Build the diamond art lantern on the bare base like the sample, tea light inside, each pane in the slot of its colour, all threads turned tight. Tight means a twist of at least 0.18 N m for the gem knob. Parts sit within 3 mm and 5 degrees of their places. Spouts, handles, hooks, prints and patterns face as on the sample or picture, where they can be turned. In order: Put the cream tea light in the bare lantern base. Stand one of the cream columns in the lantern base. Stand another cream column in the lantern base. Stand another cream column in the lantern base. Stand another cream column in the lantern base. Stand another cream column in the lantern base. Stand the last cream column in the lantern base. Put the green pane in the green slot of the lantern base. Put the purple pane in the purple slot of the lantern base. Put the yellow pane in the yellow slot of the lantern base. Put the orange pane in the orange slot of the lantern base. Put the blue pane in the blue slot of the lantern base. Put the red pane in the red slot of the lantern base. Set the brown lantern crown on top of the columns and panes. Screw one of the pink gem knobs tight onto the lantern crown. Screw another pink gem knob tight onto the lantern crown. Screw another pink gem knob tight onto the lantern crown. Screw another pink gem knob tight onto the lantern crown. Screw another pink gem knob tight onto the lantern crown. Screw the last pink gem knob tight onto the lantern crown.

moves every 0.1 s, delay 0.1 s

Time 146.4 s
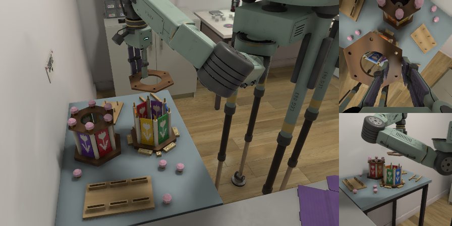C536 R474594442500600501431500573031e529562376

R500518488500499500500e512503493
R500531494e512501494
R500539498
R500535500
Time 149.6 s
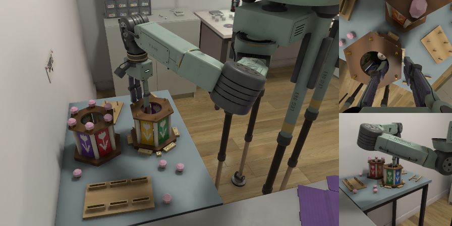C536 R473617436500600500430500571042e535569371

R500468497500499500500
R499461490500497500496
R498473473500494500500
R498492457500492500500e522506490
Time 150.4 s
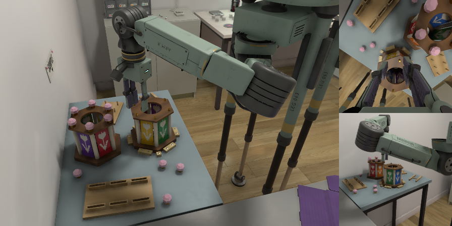C536 R475608410500600501417499556038e548568367

R535524459500487500500
R532523469500489500500
R526526477499491500500
R520529484500494500500
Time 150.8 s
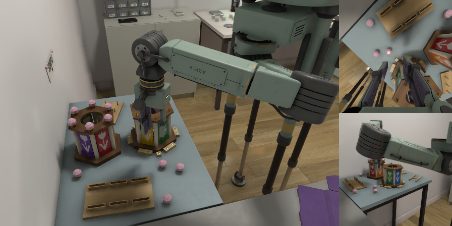C536 R488618394500600500409499540038e570571364

R511536490500496500500
R505540495500497499500
R502536499
R501525500
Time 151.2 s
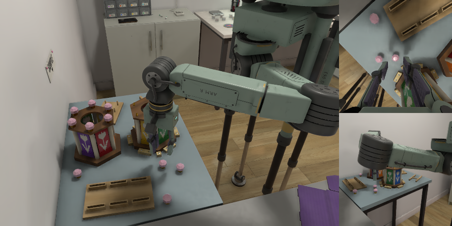C536 R492634391500600501406500535038e578578363

R500513500
hold
hold
hold
hold
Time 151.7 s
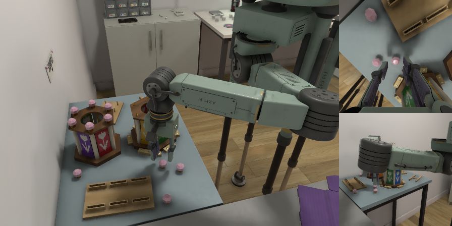C536 R492638391500600500406500535038e578581362

R500507500
R499515500
R499519500
R500517500
R500513500
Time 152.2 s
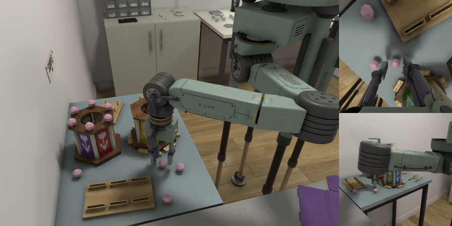C536 R492643391500600500406500535038e578583362

R500508500500500501462
hold
hold
hold
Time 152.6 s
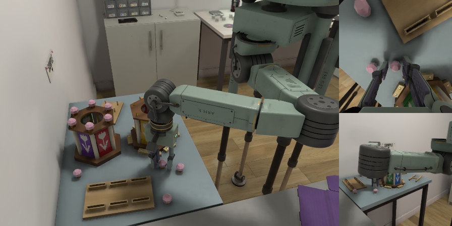C536 R492647391500600500406499535033e578585361

hold
hold
hold
hold
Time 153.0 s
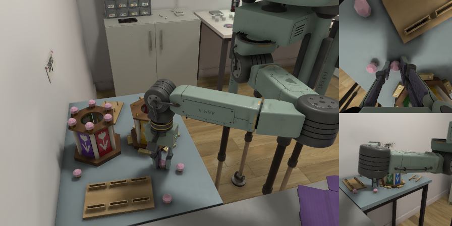C536 R492647391499600500406499535024e578585361

hold
hold
R501492501
R502482503500499500500e501493501
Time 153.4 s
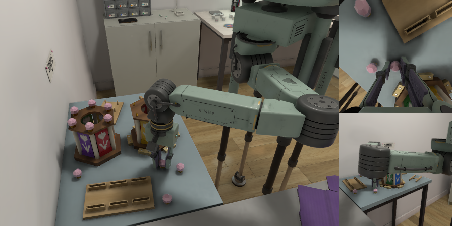C536 R492647391499600500406499535024e578585361

R510469510499498500500e507488502
R520460518500496499500e511480505
R530457527500494499500e520475507
R536461534500493499500e522477508
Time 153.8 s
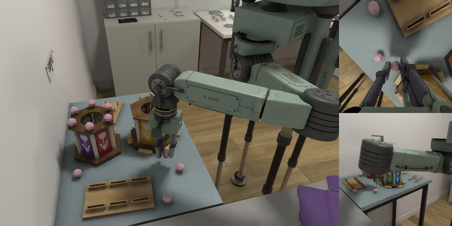C536 R496636395499600499405500532024e581579363

R536464541501493500500
R530464545501492499500
R513463547501492499500
R497462549501492499500
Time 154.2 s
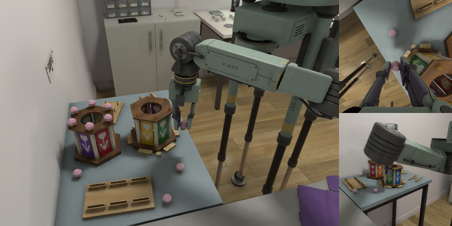C536 R510620410499600499403499523024e588569366

R480465548501492499500e447469505
R470470544501493499500e433484502
R468479537501495499500e435494502
R472487531501496500500e449491508
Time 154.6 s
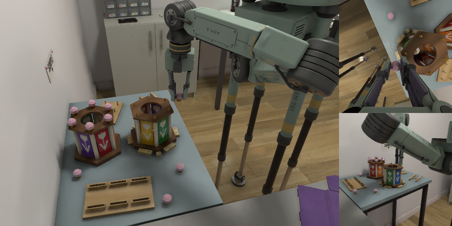C536 R504606429500600499401500512024e570556369

R480499522500497501500e467493508
R486508515500498501500e475504502
R491515508e480516496
R496516504501499500500e487517495
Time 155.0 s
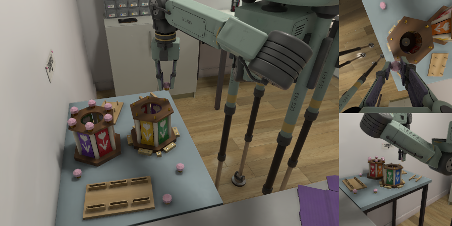C536 R495604439500600499400501507024e553555371

R499511501
hold
hold
hold
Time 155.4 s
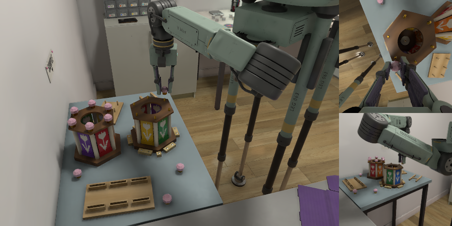C536 R494609440500600500400500506024e549559370

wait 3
R500501499
R500502497
R500503495
R500504495
R500504495
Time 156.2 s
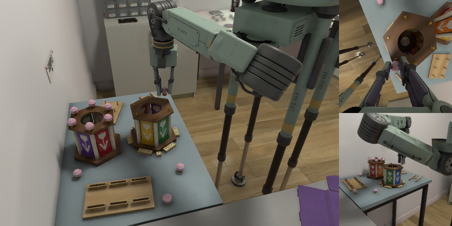C536 R494609439500600500400500507024e550560369

R500504496500500501500
R500505498
R500506499
R500506500
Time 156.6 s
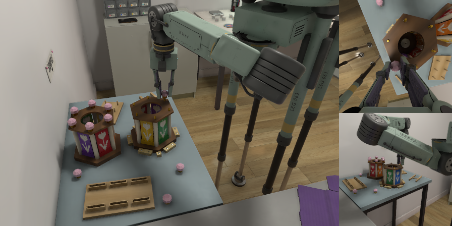C536 R494611437500600500400500506024e551561369

R500506500
R500498500
hold
hold
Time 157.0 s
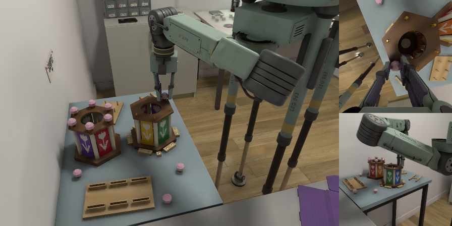C536 R494613437500600500400500506024e552562368

hold
hold
hold
hold
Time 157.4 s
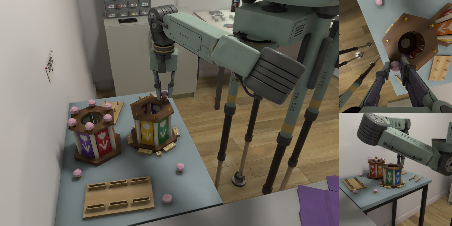C536 R494612437500600500400500507024e552561369

hold
hold
hold
hold
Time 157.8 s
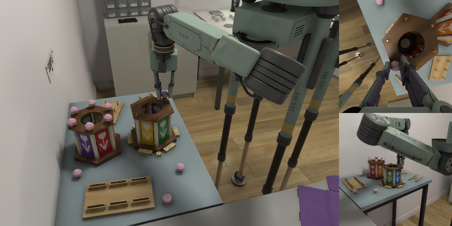C536 R494612437500600500400500506024e552561369

hold
hold
hold
hold
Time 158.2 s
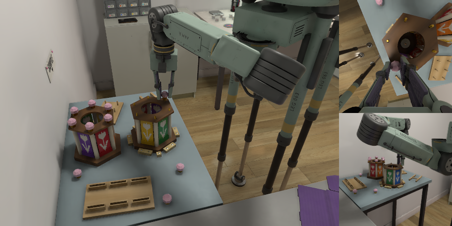C536 R494612437500600500400500506024e552561369

hold
hold
hold
R500499500500500499500
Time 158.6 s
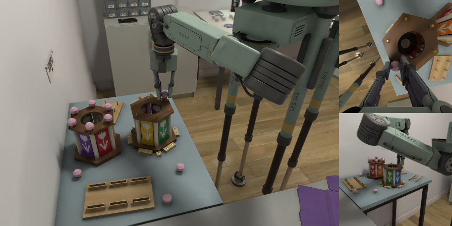C536 R494612437500600500400500506024e552561369

R501501500
R500503500
R500505500
R500504500
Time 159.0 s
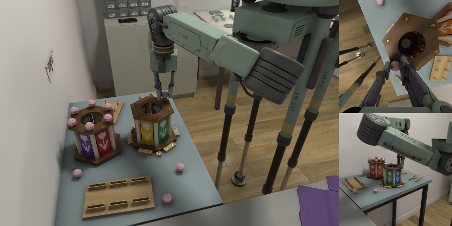C536 R494612437500600500400500506024e551561369

hold
R500501500
hold
hold
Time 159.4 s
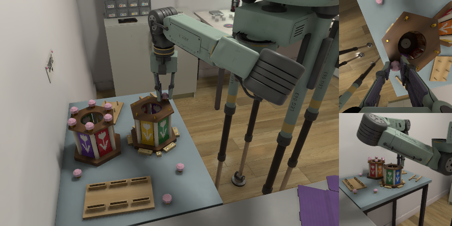C536 R494613437500600500400500506024e551562368

hold
R500500500500516500500
R500500500500533500500
R500500500500548499500
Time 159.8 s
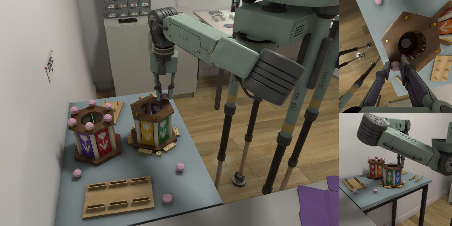C536 R494613437500600500401500514024e551563368

R499500500500557500500e490518496
R499500500500561500500e497505499
R499500500500562500500e499502500
R500500500500563500500e499504499
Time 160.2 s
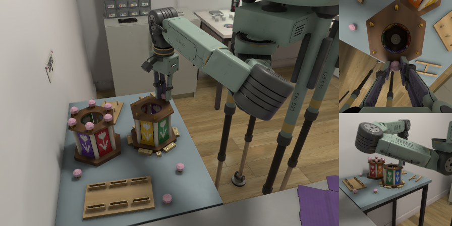C536 R494613437500600500438500578024e547569367

R500500500500563500500e500500500
R500500500500562500500e500499500
R500500500500563500500e499503499
R500500500500562500500e499501500
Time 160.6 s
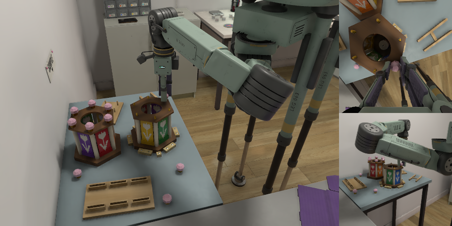C536 R494613437500600500522500597024e547570367

R500500501500562500500e501498500
R500500501500561500500e498502500
R500500500501562500500e499503500
R500500500501563500500e501500500
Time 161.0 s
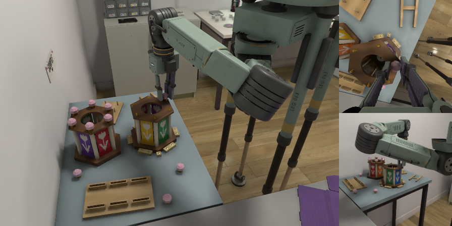C536 R494613438500600500589500545024e547570366

R500500500500563500500e500500500
R500500501500562500500e499500500
R500500501501563500500e501498500
R500500500501564500500e503496500
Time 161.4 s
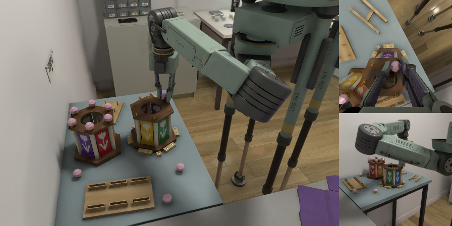C536 R494614438500600500591500460024e547571366

R501500500501564500500e500501500
R501500500501562500500e499504499
R500500500501560500500e501499500
R500500500501552500500e499504499
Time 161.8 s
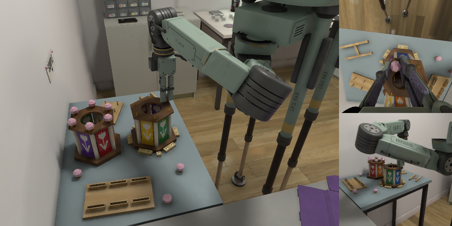C536 R494614438501600500524500403024e547570367

R500500500501543500510
R500500500501526500507
hold
R500500500500501500500
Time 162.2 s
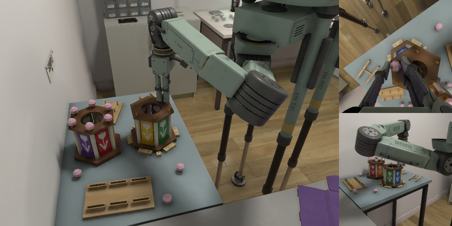C536 R494614438501600500465500406030e545573366

R500500500500497500500
R500500500500479500500
R500500500500459500500e514475504
R500500500500446500500
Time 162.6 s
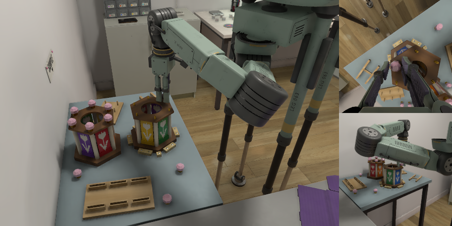C536 R494614438501600500474501403031e546572366

R500500500500441500500
R500500500500438500500e511480505
R500500500500437500500e502495502
R499500500500437500500e499502499
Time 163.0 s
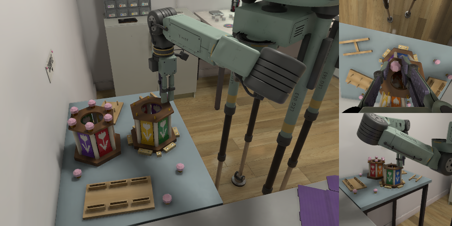C536 R494614438501600500553500415031e552560369

R499500500500438500500e499502500
R500500500500438500500e500501500
R500500500500439500500e500501500
R500500499500437500500e501499500
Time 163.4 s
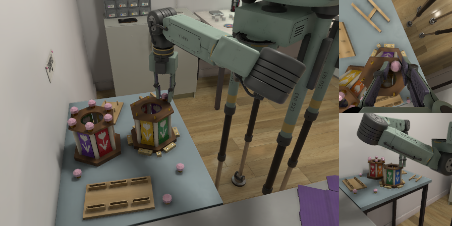C536 R494614438500600500599500487031e552561369

R500501500500437500500e500500500
R500501500500437500500e500499501
R500500500500438499500e499501500
R500499499500438499500e500500500
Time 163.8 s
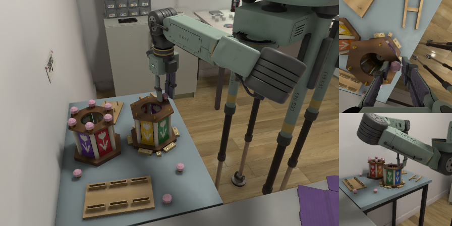C536 R494614438500600500572500570031e552561369

R500500500500437500500e500500500
R501500500500438500500e501499501
R501500500500437500500e500501500
R500500500500438500500e500499501
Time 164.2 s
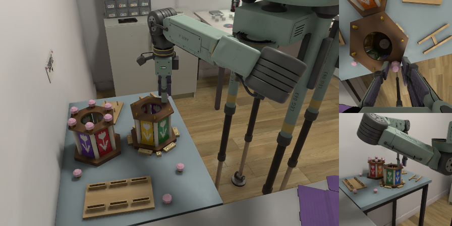C536 R494614437500600501491499600031e552560369

R500500500500438500500e500499501
R500500500500441499500e499501500
R500500500500448499469e499500500
R500500500500468500500e499500501
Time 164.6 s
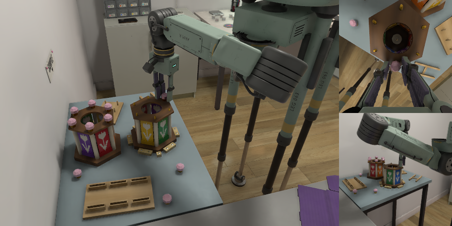C536 R494614437500600501418500558031e552561369

R500500500500487500500
hold
hold
hold
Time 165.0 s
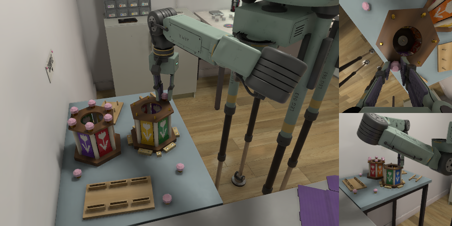C536 R494614437500600501405500532024e552561369

hold
hold
R500500500500504500500
R500500500500521500500
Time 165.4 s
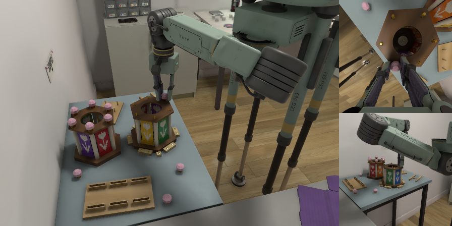C536 R494614437500600501405500532023e552561369

R500500500500540500500
R500500500500554500500e482532493
R500500500500560500500e488521496
R500500500500563501500e495509499
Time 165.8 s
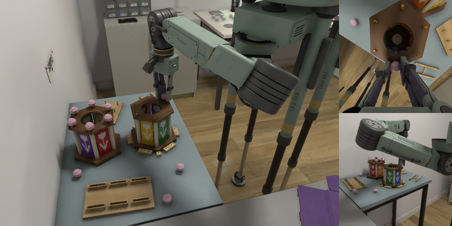C536 R494614437501600500431500572023e548568367

R500500500500562501500e501499500
R500500500500563500500e500499500
R500500500500563500500e502497500
R500500500501562500500e502499500
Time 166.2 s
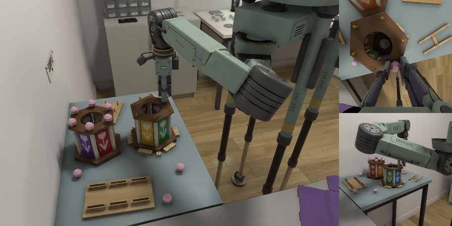C536 R494614437500600500513500599023e547570366

R500500500501562500500e500503499
R499500500501563500500e500502499
R499500500501562500500e501499500
R500500500501562500500e500503499
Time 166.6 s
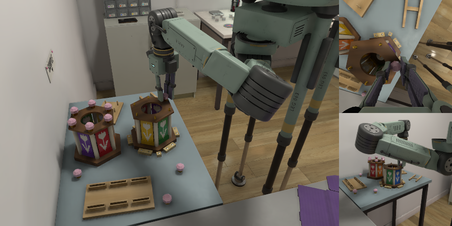C536 R494614437500600500585500552023e547570367

R500500500501563500500e500503499
R500500500500562500500e500500500
R500500500500563500500e499501500
R500500500500563500500e498502500
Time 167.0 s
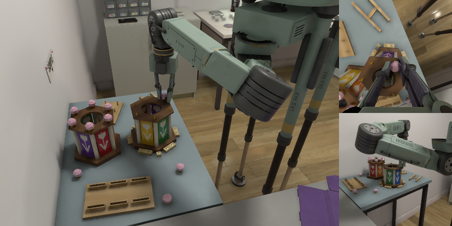C536 R494614438500600500594500467023e547570367

R500500500500563500500e500499500
R500500500500562500500e501498500
R500500500501561500500e500503499
R500500500501559500500e501500500
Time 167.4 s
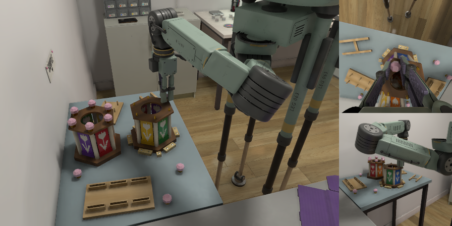C536 R494614438500600500534500406023e547570367

R500500500501552500500e498504500
R500500500501532500500
hold
hold
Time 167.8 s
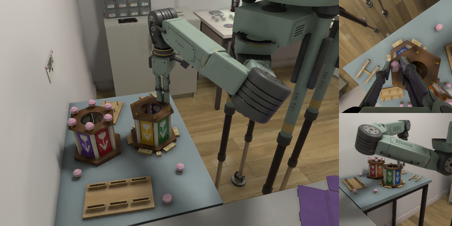C536 R494614437500600500466500406023e546572366

R500500501501500500500
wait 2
R499500501501500500510
R499500501501497500507
R499500501501480500500
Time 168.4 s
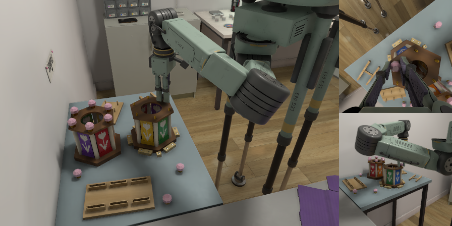C536 R494614438500600500464500407025e546572366

R500500500500460500500
R500499500500445500500e518468506
R500499500500440500500e514475506
R500500500500438500500e509486503
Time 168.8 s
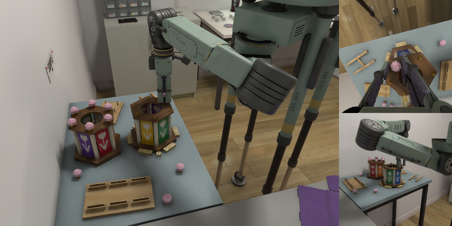C536 R494614438500600500511500401031e549564368

R500501499500438500500e504496501
R500500500500437500500e500500500
R500499500501438500500e499504499
R499500500501437500500e501500500
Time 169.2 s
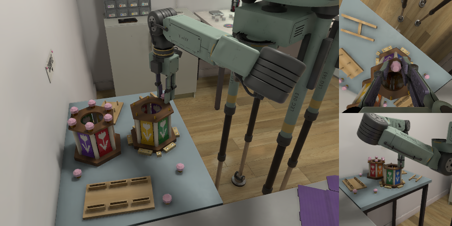C536 R494614438500600500584500446031e552561369

R500501499500438499500e501498500
R500500500500438499500e500499500
R500499500500437500500e499503499
R500500500500437500500e501500500
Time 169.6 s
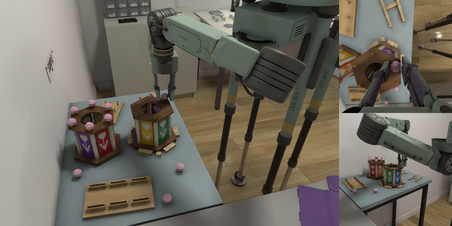C536 R494614438500600501595499531031e552561369

R500500500500437499500e501499500
R500500500500437499500e500500500
R500500500500438500500e499503499
R501500500500438500500e501499500
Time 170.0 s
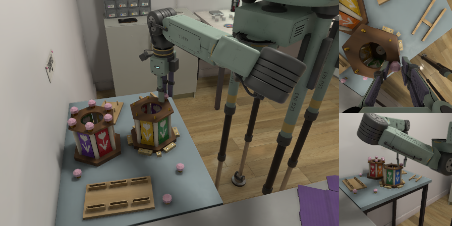C536 R493614438500600501535499594031e552561369

R501500500500437499500e501498501
R500500500500437499500e500499500
R500500500500439500500e498503500
R500500500500441500500e500499501
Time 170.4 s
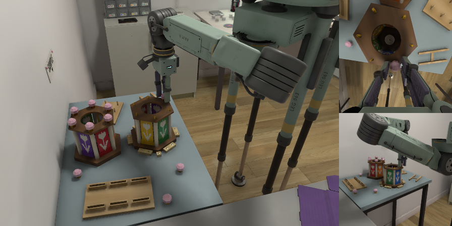C536 R494614438500600501450499586031e552561369

R500500500500449499469e498503499
R500500500500468499500e496505499
hold
hold
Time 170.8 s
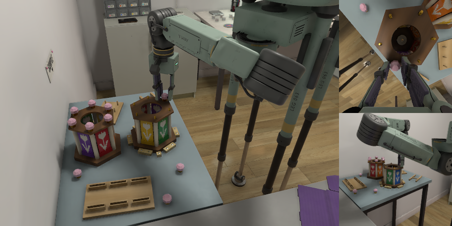C536 R494614438500600501406500534026e551562368

hold
hold
hold
hold
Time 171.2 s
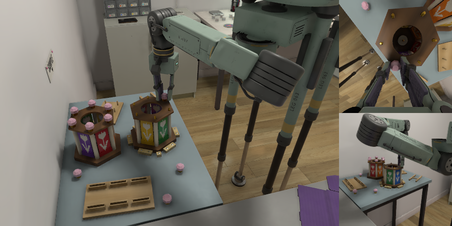C536 R494614438500600501405500533024e551562368

R500500500500503500500
R500500500500520501500
R500500500500541501500
R500500500500555501500e488524495
